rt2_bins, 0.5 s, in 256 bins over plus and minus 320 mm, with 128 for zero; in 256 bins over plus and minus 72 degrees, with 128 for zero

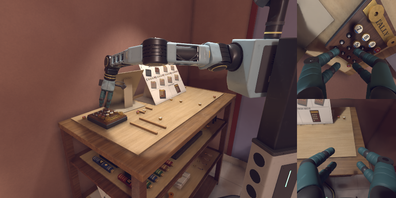R 481 -191 150, 65 46 -61, 58 -82 0, 49, tips 19 -32 131, 19 32 131, -19 32 131, -19 -32 131. L 315 710 92, 3 25 -97, -99 16 0, 28, tips 19 22 131, 19 -22 131, -19 -22 131, -19 21 131. Base. Camera -587 682 418, 92 -21 -33, -23 -97 0

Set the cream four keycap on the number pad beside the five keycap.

0 128 128 128 128 128 128 145 128 128 128 128 128 128 128 128 128 128 128 128 116 109 129 122 144 69 163 128 130 128 128 126 128 128 125 128 128 131 128 128 128 128
